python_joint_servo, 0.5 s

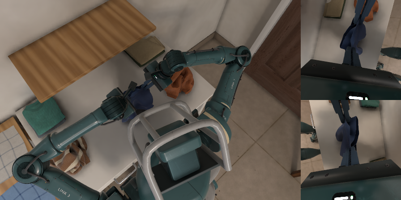R joints 116 69 -81 133 110 -76 -26, 353 -169 1073, 34 41 -85, 93 -1 37, 4. L joints 109 20 -77 117 -89 74 7, 356 -73 1075, 31 -47 -83, -94 0 -35, 3. Torso joints 318. Base. Camera 7 129 1891, 31 -30 -90, -68 -73 1
right.servo_j([2.024, 1.212, -1.420, 2.315, 1.927, -1.332, -0.453])
right.gripper.move(0.004)
left.servo_j([1.908, 0.354, -1.347, 2.046, -1.553, 1.290, 0.129])
left.gripper.move(0.003)
torso.move(0.318)
base.move(0.000, 0.000, 0.000)

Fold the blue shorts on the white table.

right.servo_j([2.129, 1.118, -1.322, 2.243, 2.143, -1.476, -0.347])
right.gripper.move(0.000)
left.servo_j([1.983, 0.367, -1.220, 2.015, -1.333, 1.390, 0.143])
left.gripper.move(0.001)
